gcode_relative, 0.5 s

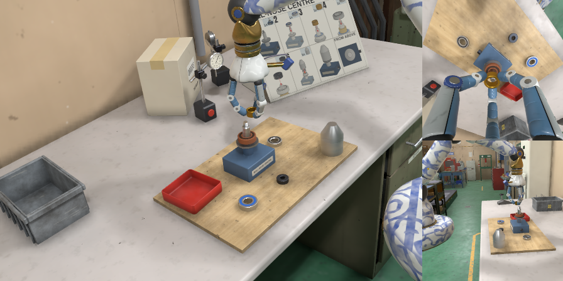R 565 -126 184, 1 0 -100, 18 98 0, 24, tips 0 -21 146, 16 10 146, -18 10 146. Base. Camera 190 803 736, 40 -75 -53, -91 -40 -12

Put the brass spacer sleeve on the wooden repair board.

G91 G1 X-59.9 Y-29.2 Z-72.3 A-0.4 B0.1 C31.9 S8.5
M100 (thumb) 0.0 2.6 -1.1
M100 (index) -3.0 -1.6 -1.7
M100 (middle) 2.1 -1.4 -1.5
